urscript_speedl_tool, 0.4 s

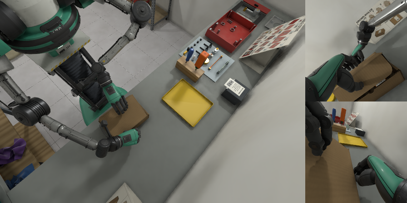R -61 801 148, 9 93 35, 96 -18 22, 0, tips 14 43 123, 21 53 125, 4 50 125, -12 51 121, -28 53 109. L -147 713 250, 17 95 -27, -54 32 78, 53, tips 15 -13 125, 21 -81 125, 4 -81 125, -13 -81 122, -28 -84 109. Base. Camera 1673, 5 92 38, 100 -6 0

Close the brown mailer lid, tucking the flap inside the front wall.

speedl(in_tool([0.000, 0.000, 0.000, 0.00, 0.00, 0.00]), a=5) # right
rq_move(255) # right
set_thumb([0.000, 0.000, 0.000]) # right
set_index([0.000, 0.000, 0.000]) # right
set_middle([0.000, 0.000, 0.000]) # right
set_ring([0.000, 0.000, 0.000]) # right
set_little([0.000, 0.000, 0.000]) # right
speedl(in_tool([-0.003, -0.009, 0.013, -0.18, 0.00, 0.00]), a=5) # left
rq_move(154) # left
set_thumb([0.000, 0.000, 0.000]) # left
set_index([0.000, 0.000, 0.000]) # left
set_middle([0.000, 0.000, 0.000]) # left
set_ring([0.000, 0.000, 0.000]) # left
set_little([0.000, 0.000, 0.000]) # left
set_base([0.000, 0.000, 0.000])
